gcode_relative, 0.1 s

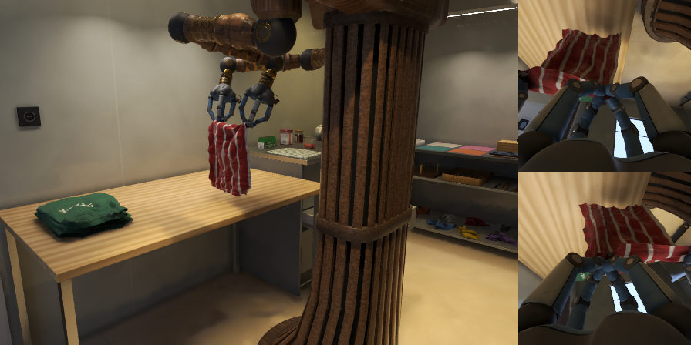R 674 -17 1173, -18 37 -91, -68 63 39, 4, tips 0 -10 176, 5 2 172, 0 13 176, -9 -1 174. L 472 -21 1174, 16 38 -91, -66 -64 -38, 5, tips 0 13 173, 9 3 171, 0 -12 173, -15 0 174. Base. Camera -684 1085 1319, 69 -69 -22, -71 -70 0

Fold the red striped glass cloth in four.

T1 G91 G1 X0.0 Y0.0 Z0.0 A0.0 B0.0 C0.0 S0.0
T2 G91 G1 X0.0 Y0.0 Z0.0 A0.0 B0.0 C0.0 S0.0
